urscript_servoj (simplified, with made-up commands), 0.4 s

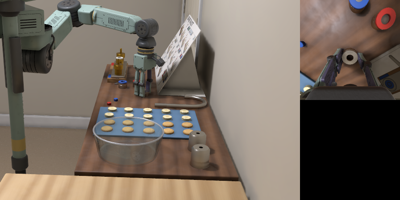R joints -47 107 86 118 73 86 3, 634 -104 21, 0 0 -100, 96 27 0, 43. Torso joints 619. Base. Camera -377 -1419 558, 59 74 -33, 79 -61 5
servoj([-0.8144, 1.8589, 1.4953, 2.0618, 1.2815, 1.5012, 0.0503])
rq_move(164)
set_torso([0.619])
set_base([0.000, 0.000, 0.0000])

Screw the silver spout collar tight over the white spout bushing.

servoj([-0.8279, 1.8900, 1.4497, 2.0366, 1.2323, 1.5326, 0.0355])
rq_move(187)
